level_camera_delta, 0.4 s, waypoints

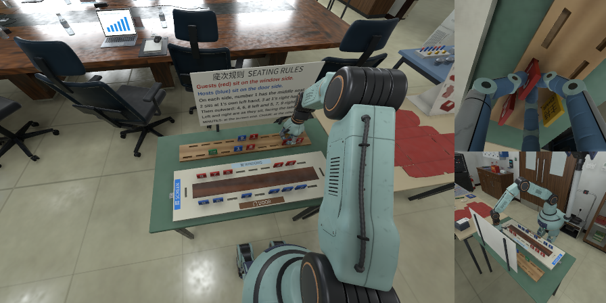R 318 693 528, 0 100 0, -16 0 99, 7, tips 0 -12 147, 8 7 146, -9 7 145. Base. Camera 719, 0 83 55, 100 0 0

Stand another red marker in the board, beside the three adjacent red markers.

R500486500500500500499t500522487i483486486m519486486
